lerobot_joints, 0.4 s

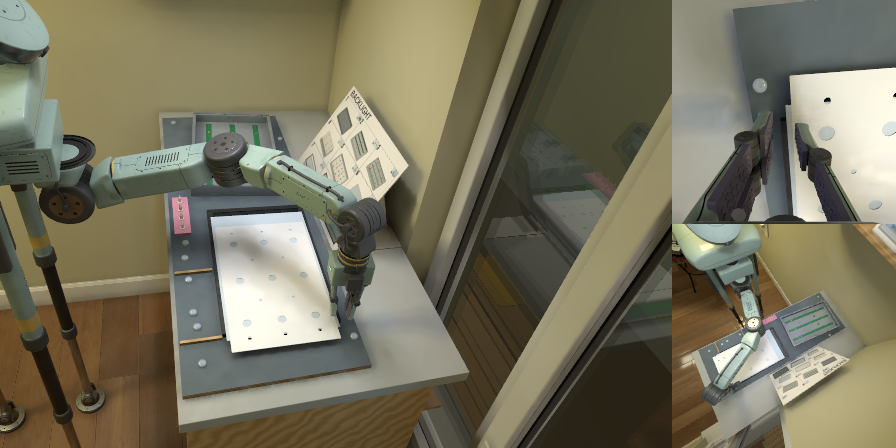R joints 6 107 94 56 -107 -97 35, 756 -373 64, -1 0 -100, -99 14 1, 22. Torso joints 618. Base. Camera 396 -1060 913, 32 71 -63, 94 -31 13
{"j1.pos": 6.4, "j2.pos": 107.3, "j3.pos": 94.5, "j4.pos": 55.9, "j5.pos": -107.4, "j6.pos": -96.7, "j7.pos": 35.2, "grip.pos": 18, "t1.pos": 618.3, "forward.pos": 0.0, "left.pos": 0.0, "turn_left.pos": 0.0}

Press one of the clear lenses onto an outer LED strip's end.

{"j1.pos": 17.0, "j2.pos": 104.9, "j3.pos": 96.4, "j4.pos": 39.9, "j5.pos": -104.6, "j6.pos": -97.4, "j7.pos": 40.8, "grip.pos": 18, "t1.pos": 618.1, "forward.pos": -0.1, "left.pos": 0.1, "turn_left.pos": 0.0}
